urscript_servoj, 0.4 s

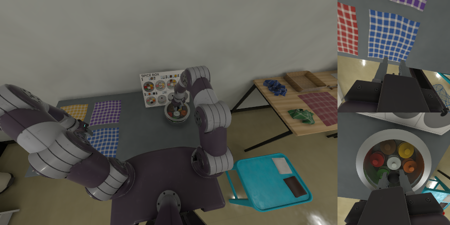R joints -3 43 28 80 0 29 -19, 495 -167 930, 1 0 -100, 36 -93 0, 31. L joints 42 29 20 101 0 30 -42, 348 444 1009, -1 0 -100, 0 -100 0, 33. Torso joints 815. Base. Head -10 58. Camera 11 -11 1677, 52 -9 -85, -17 -99 0
servoj([-0.0481, 0.7470, 0.4937, 1.3923, 0.0041, 0.4989, -0.3283]) # right
rq_move(171) # right
servoj([0.7257, 0.5128, 0.3559, 1.7631, -0.0032, 0.5156, -0.7265]) # left
rq_move(166) # left
set_torso([0.815])
set_base([0.000, 0.000, 0.0000])
set_head([-0.1734, 1.0124])

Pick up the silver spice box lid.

servoj([-0.0474, 0.7974, 0.5031, 1.3629, 0.0045, 0.4677, -0.3293]) # right
rq_move(198) # right
